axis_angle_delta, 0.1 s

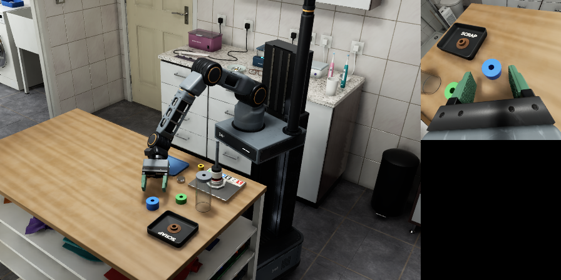R 675 157 61, 56 65 -51, 76 -65 -1, 64. Base. Camera 1338 1299 1001, -55 -68 -49, -79 62 3

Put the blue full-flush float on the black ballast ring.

position: 0.4 0.5 -0.5
base: 0.0 0.0 0.0
